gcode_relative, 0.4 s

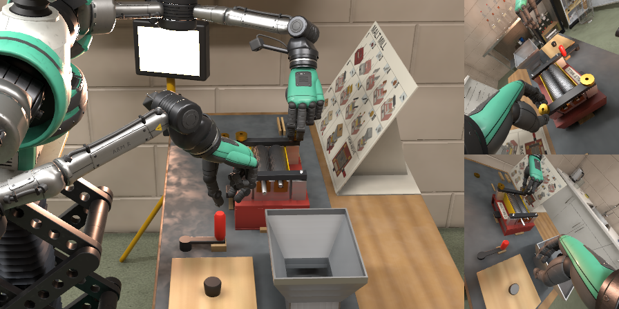R 415 -269 203, 0 0 -100, 82 57 0, 18, tips 15 31 124, 23 63 125, 6 64 125, -10 40 66, -21 39 60. L 572 70 147, -1 -1 -100, 5 100 -1, 16, tips 13 -31 124, 24 -62 126, 6 -62 125, -10 -43 56, -22 -42 51. Base. Camera 386 -1298 858, 3 87 -49, 100 -4 0

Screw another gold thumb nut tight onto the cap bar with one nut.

T1 G91 G1 X0.0 Y0.0 Z0.0 A0.0 B0.0 C0.0 S18.3
T2 G91 G1 X0.6 Y0.1 Z-0.2 A-0.1 B-0.4 C-34.5 S16.4
T2 M100 (thumb) -3.5 22.6 7.6
T2 M100 (index) 2.4 -15.9 5.2
T2 M100 (middle) 0.3 -9.4 3.6
